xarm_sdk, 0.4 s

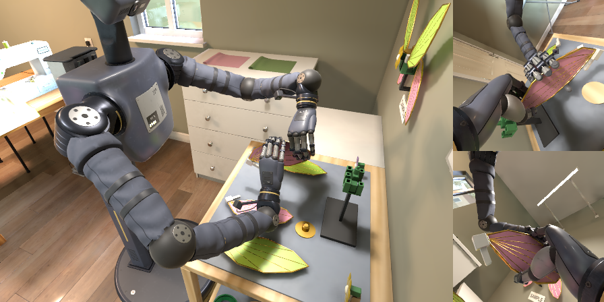R 491 72 976, 18 98 -4, -28 9 96, 86, tips 15 -5 124, 21 97 125, 4 94 125, -13 97 121, -27 92 108. L 573 52 1003, 29 -17 -94, 34 94 -7, 20, tips 15 -28 125, 20 -64 126, 4 -64 125, -12 -65 122, -28 -63 110. Base. Camera 539 -622 1500, -24 77 -60, 96 27 -4
right.set_servo_cartesian([490.6, 71.7, 975.9, 92.7, 16.8, 170.1])
right.set_gripper_position(763)
right.move_thumb(15.2, -5.3, 123.9)
right.move_index(21.5, 97.2, 125.3)
right.move_middle(4.2, 94.5, 125.0)
right.move_ring(-12.5, 97.3, 121.5)
right.move_little(-27.2, 92.3, 108.1)
left.set_servo_cartesian([573.3, 52.2, 1002.7, -175.8, 19.3, 161.5])
left.set_gripper_position(181)
left.move_thumb(14.7, -28.4, 124.8)
left.move_index(20.4, -64.0, 125.6)
left.move_middle(3.5, -63.8, 125.2)
left.move_ring(-12.2, -64.8, 121.9)
left.move_little(-28.1, -62.9, 109.5)
base.move(0.0, 0.0, 0.0)

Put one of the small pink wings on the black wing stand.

right.set_servo_cartesian([490.7, 71.6, 976.0, 92.7, 16.8, 170.1])
right.set_gripper_position(633)
right.move_thumb(14.3, 5.8, 125.4)
right.move_index(21.4, 91.2, 126.4)
right.move_middle(4.2, 93.4, 125.1)
right.move_ring(-12.4, 94.1, 121.6)
right.move_little(-27.6, 92.9, 107.6)
left.set_servo_cartesian([571.7, 53.5, 1016.6, -175.8, 19.3, 161.6])
left.set_gripper_position(177)
left.move_thumb(14.7, -29.5, 124.2)
left.move_index(20.8, -64.3, 125.6)
left.move_middle(3.5, -63.8, 125.6)
left.move_ring(-12.2, -65.7, 122.3)
left.move_little(-27.1, -66.4, 109.5)
